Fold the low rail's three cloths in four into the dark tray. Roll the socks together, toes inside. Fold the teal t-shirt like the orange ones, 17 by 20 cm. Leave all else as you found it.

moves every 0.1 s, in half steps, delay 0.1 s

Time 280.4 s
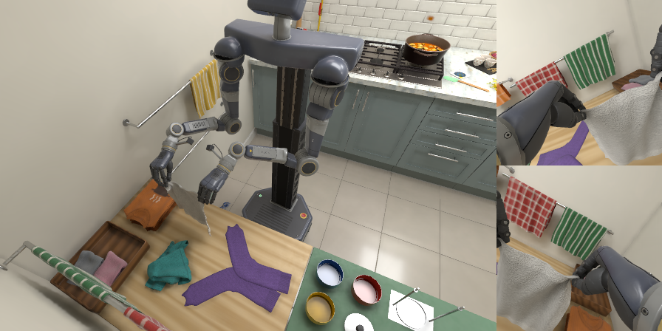C549 R399708412500584445462450422000t515538625i520551626m504553626r487547622l472548609e464706505 L440709391457584467538550578000t514460625i520447626m503451627r487453622l473451609e548702429

hold
hold
hold
hold
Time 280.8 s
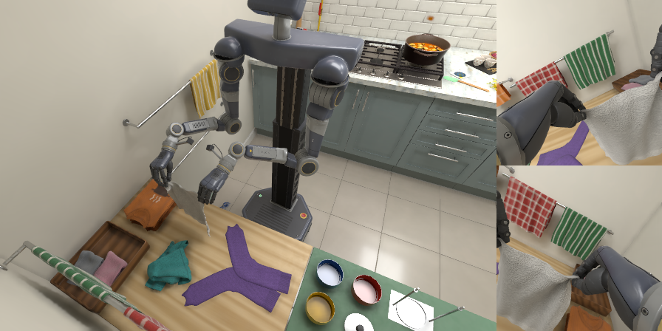C549 R399708412500584445462450423000t515538625i520551626m504553626r487547622l472548609e464706505 L440709391457584467538550578000t514460625i520447626m503451627r487453622l473451609e548702429

hold
hold
hold
hold
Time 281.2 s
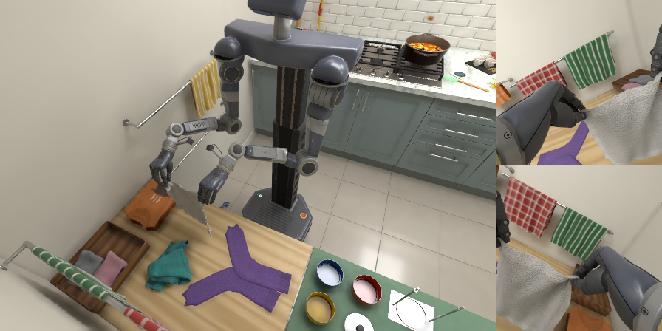C549 R399708412500584445462450422000t515538625i520551626m504553626r487547622l472548609e464706505 L440709391457584467538550578000t514460625i520447626m503451627r487453622l473451609e548702429

hold
hold
hold
hold
